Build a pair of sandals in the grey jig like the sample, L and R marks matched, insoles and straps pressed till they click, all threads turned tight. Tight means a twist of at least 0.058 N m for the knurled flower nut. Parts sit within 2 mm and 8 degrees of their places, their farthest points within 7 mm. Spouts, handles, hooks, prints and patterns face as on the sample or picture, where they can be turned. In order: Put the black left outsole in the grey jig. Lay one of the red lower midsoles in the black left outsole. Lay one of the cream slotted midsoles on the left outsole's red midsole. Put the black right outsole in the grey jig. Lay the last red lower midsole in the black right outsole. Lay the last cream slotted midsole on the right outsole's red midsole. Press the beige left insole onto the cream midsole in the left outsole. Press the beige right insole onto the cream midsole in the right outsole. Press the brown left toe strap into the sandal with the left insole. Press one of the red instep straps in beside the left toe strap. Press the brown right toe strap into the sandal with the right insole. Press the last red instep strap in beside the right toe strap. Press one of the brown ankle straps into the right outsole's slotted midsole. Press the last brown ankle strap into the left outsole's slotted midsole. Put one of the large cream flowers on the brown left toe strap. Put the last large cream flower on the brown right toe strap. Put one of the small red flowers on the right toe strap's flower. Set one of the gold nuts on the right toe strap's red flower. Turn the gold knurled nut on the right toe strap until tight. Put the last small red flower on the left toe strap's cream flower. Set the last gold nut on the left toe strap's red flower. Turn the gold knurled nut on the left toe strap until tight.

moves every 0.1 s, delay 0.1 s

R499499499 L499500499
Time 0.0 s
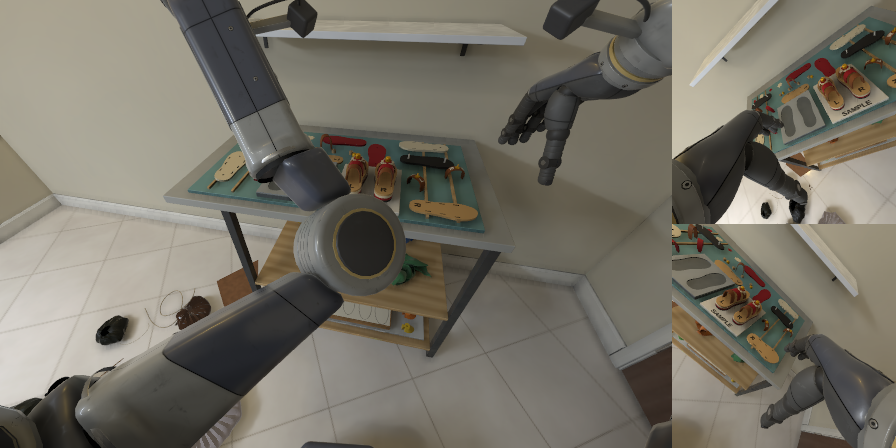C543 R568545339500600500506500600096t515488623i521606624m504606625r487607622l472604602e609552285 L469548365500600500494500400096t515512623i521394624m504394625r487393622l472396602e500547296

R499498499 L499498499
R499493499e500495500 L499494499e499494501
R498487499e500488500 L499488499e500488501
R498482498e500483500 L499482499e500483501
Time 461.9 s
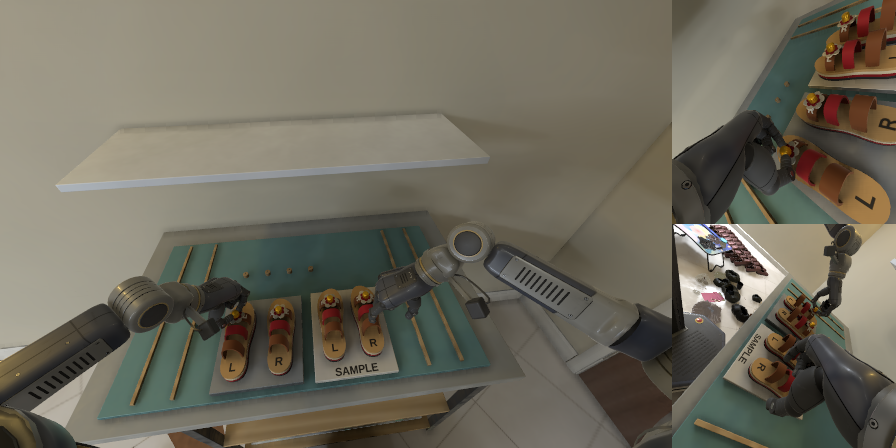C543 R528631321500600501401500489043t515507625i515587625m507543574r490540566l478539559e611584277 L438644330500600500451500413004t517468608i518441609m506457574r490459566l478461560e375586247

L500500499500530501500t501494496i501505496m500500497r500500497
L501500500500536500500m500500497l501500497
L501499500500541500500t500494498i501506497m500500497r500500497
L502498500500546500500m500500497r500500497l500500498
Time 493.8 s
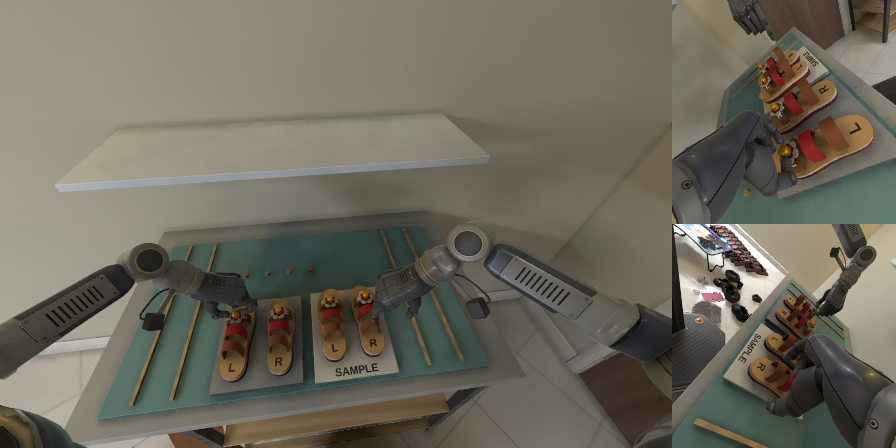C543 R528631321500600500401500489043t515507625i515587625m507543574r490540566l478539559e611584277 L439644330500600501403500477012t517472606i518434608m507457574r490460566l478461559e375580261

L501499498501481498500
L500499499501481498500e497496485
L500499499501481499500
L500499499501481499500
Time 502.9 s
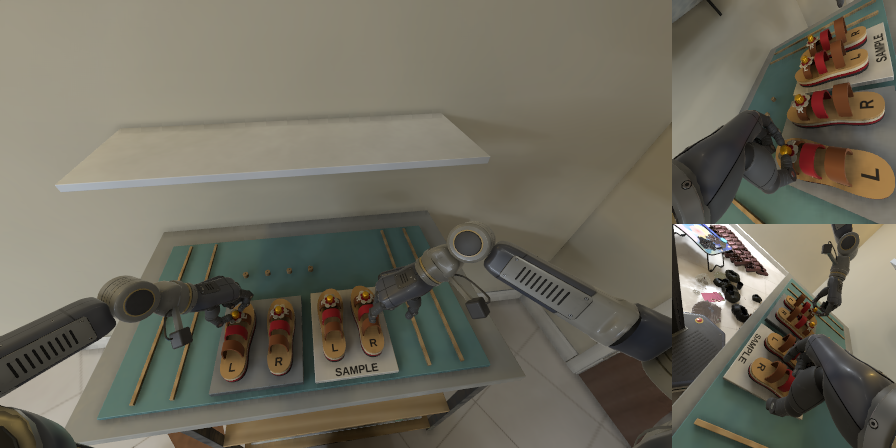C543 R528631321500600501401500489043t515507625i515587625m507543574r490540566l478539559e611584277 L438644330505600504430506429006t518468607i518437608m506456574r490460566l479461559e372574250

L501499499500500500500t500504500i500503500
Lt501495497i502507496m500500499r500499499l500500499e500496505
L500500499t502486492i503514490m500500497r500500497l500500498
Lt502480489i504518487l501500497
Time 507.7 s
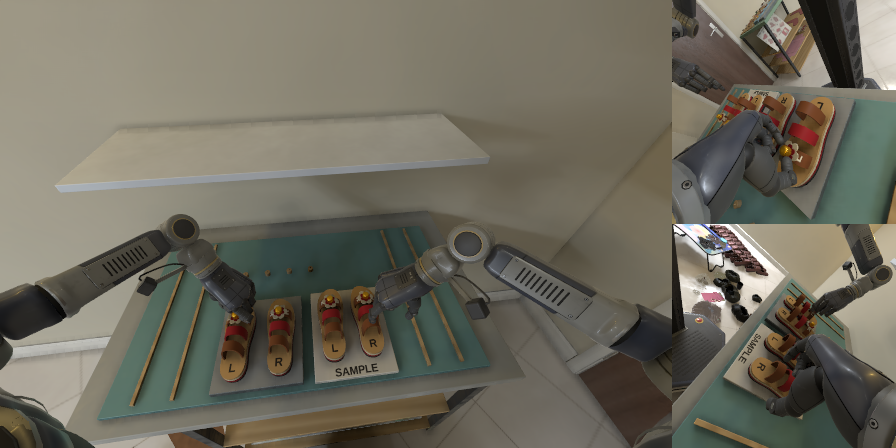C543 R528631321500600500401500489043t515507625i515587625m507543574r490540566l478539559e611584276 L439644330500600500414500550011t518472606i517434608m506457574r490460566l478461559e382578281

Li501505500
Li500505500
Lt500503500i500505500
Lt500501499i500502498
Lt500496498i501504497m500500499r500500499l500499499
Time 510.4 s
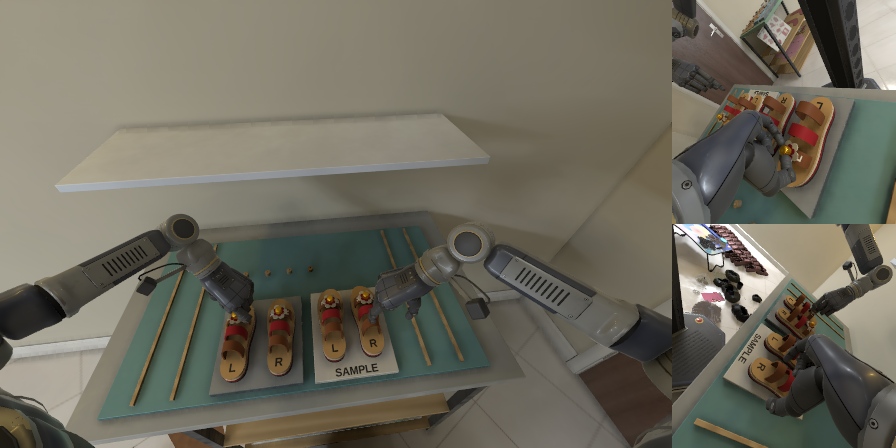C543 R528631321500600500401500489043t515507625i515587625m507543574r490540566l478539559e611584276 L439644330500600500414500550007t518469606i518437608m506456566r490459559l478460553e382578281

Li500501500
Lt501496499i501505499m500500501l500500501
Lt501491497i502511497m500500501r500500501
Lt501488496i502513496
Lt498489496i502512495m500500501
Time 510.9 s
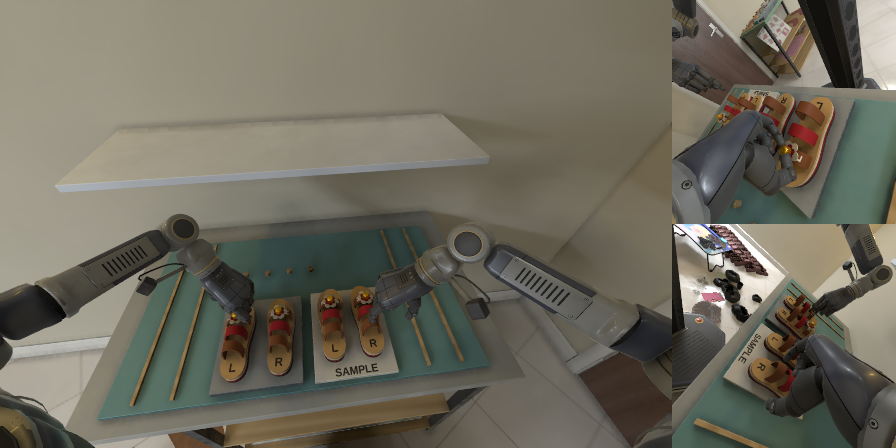C543 R528631321500600501401500489043t515507625i515587625m507543574r490540566l478539559e611584276 L439644330500600500414500550004t519467606i519441608m506456568r490459561l478460555e382578281

Ll500500501
Lt498488495
Lt497488494
Li501512493r500500501
Lt497487494m500500501
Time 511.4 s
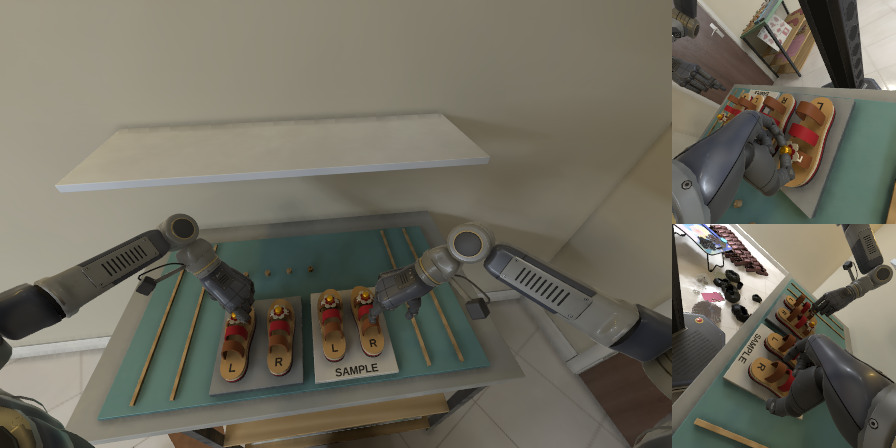C543 R528631321500600501401500489043t515507625i515587625m507543574r490540566l478539559e611584277 L439644330500600500413500550003t517466607i519441609m506456569r490459562l478460556e382578281

Li502513494l501500500
Lt498486494
hold
Lt501490496i499510495
Lt497495498i501505497
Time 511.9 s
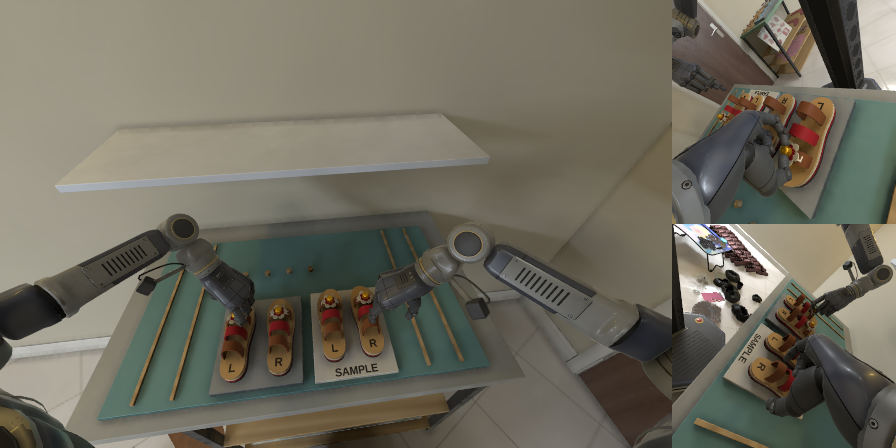C543 R528631321500600500401500489043t515507625i515587625m507543574r490540566l478539559e611584276 L439644330500600500413500550002t514466607i525442610m506456570r490459563l479460556e382578281

Lt493500499i503500498
Lt494501499i503498499
Lt499503499i499496500
Lt506503500i495495500
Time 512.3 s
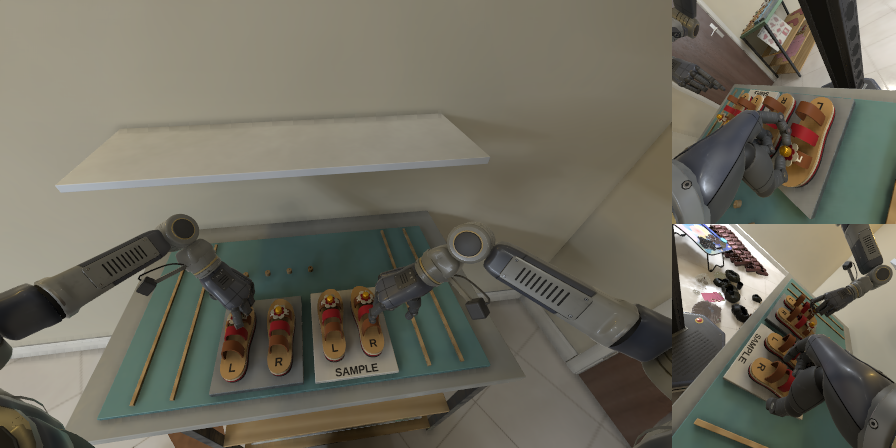C543 R528631321500600501401500489043t515507625i515587625m507543574r490540566l478539559e611584276 L439644330500600500414500550001t508465606i528443608m506456570r490459563l479460556e382578281

Lt509503500i491496500
Lt501500500i499500500
Lt499500500i500499500m500500501
Lt503502501i497498500m500500504r500500502l500501502
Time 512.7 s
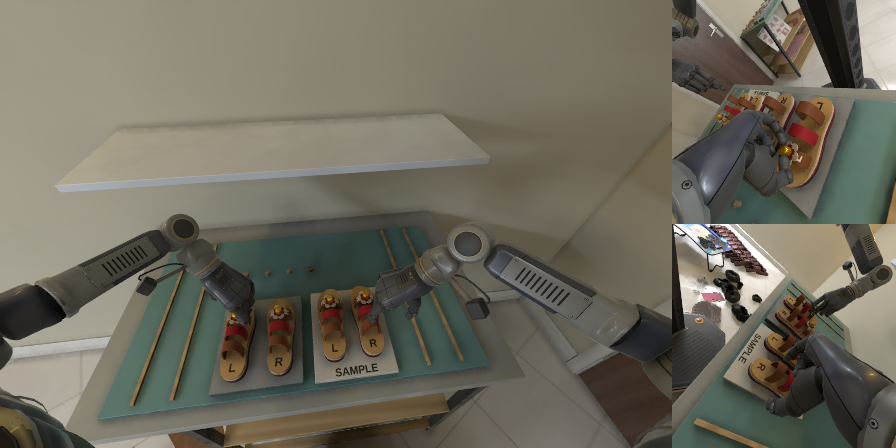C543 R528631321500600501401500489043t515507625i515587625m507543574r490540566l478539559e611584276 L439644330500600500414500550007t514468606i522438608m506456570r490459563l479460556e382578281

Li494497500l500502503
Lt504504500i495497500m500500503r500500502l500501503
L500499499i498497500r500501501
L500498499r500501501
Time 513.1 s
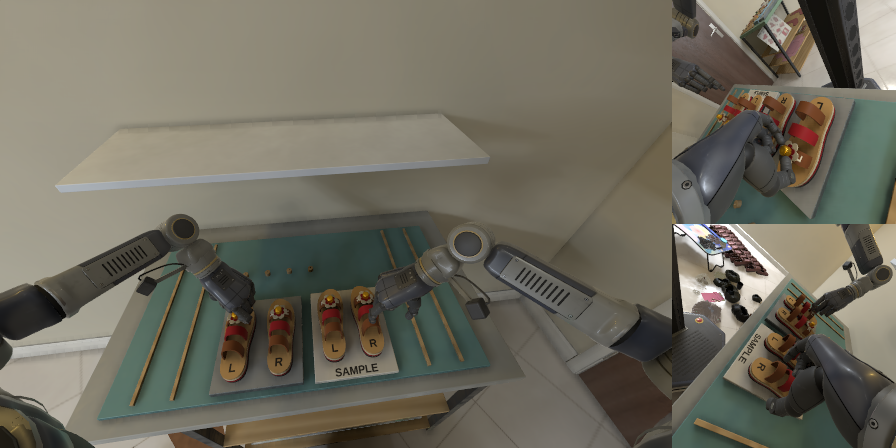C543 R528631321500600501401500489043t515507625i515587625m507543574r490540566l478539559e611584276 L439644330500600500414500550010t517471607i518435608m506456574r490459565l478461559e382578281

Lr500501501
hold
hold
L500496499
L500491499t499504500i499496499e499493502
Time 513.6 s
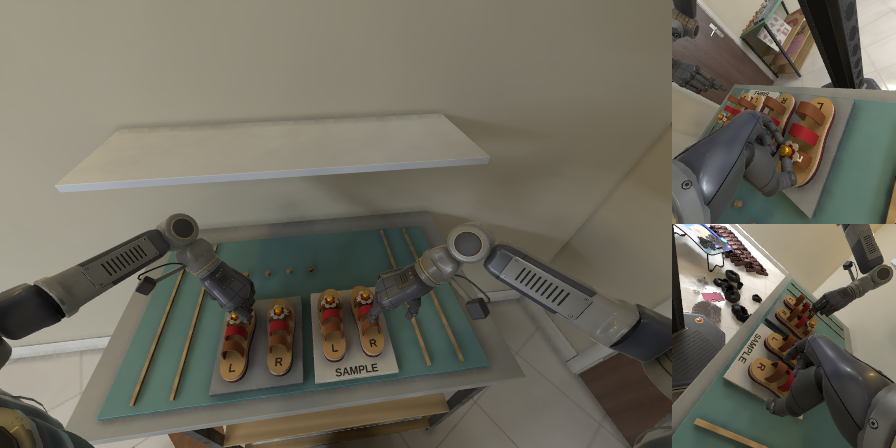C543 R528631321500600501401500489043t515507625i515587625m507543574r490540566l478539559e611584276 L439644330500600500414500550013t517472606i518433608m506456574r490460566l478461559e382577281

L499484498t498513501i498488500e498488502
L497478497t497517509i498484508
L492472494t499513509
L486468490
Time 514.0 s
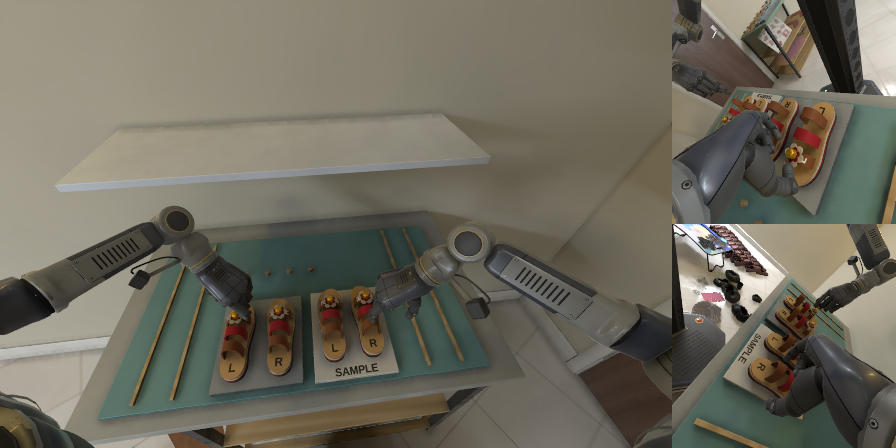C543 R528631321500600500401500489043t515507625i515587625m507543574r490540566l478539559e611584276 L438638329500600500414500550030t515484609i516422611m506456574r490460566l478461559e380573281

L479465487t499503502e489481482
L474465484t499501500e489481479
L475469484t500500499e491483480
L479474487t501500500e493487482
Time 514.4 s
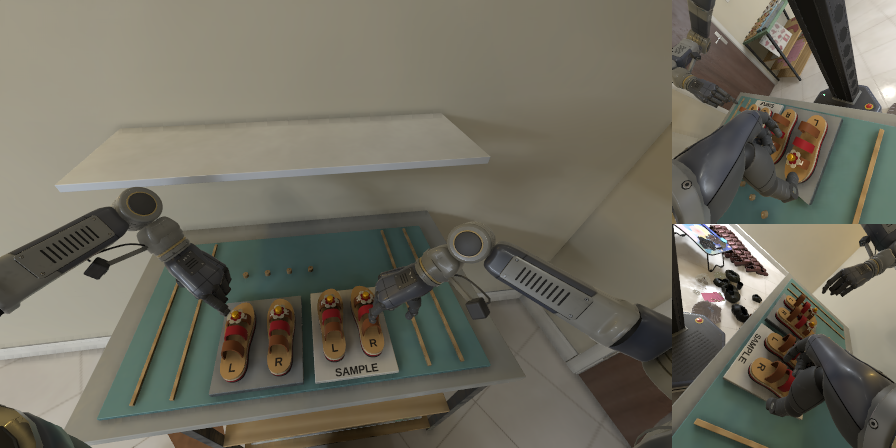C543 R528631321500600500401500489043t515507625i515587625m507543574r490540566l478539559e611584276 L430623324500600501414500550040t514491616i515416616m506456574r490460566l478461559e376566273

L485482491e496490489
L491489494
L497494496
L499498498
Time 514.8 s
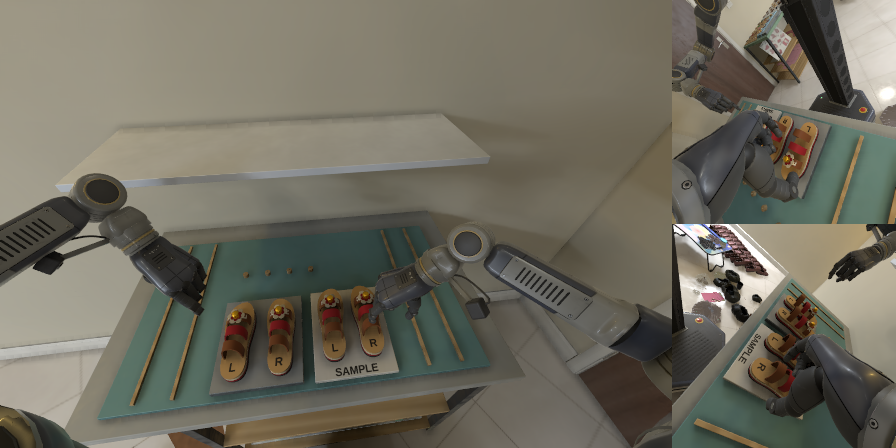C543 R528631321500600500401500489043t515507625i515587625m507543574r490540566l478539559e611584277 L423615321500600501414500550040t515491616i515416616m506456574r490460566l478461559e374561267

hold
hold
hold
hold
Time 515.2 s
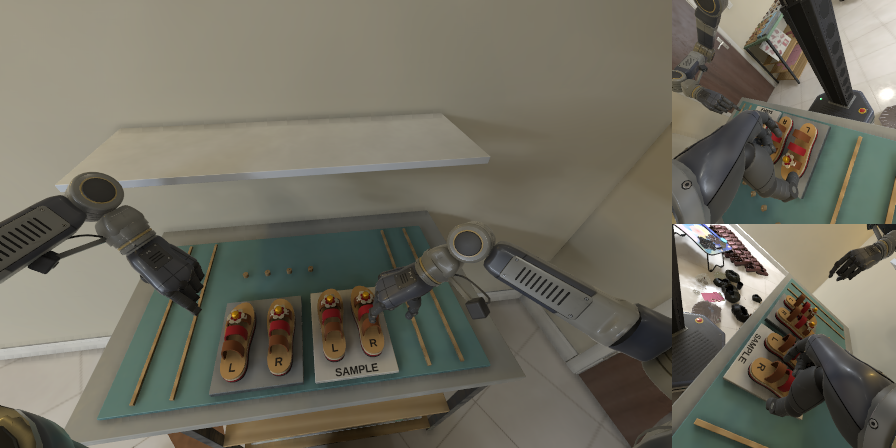C543 R528631321500600501401500489043t515507625i515587625m507543574r490540566l478539559e611584277 L422614320500600500414500550040t515491616i515416616m506456574r490460566l478461559e373561267

hold
hold
hold
hold
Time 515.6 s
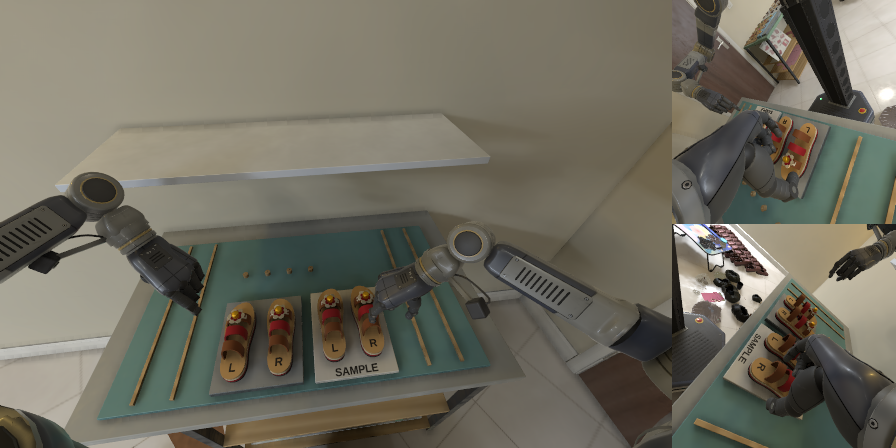C543 R528631321500600501401500489043t515507625i515587625m507543574r490540566l478539559e611584277 L423615320500600500414500550040t515491616i515416616m506456574r490460566l478461559e373561267

done
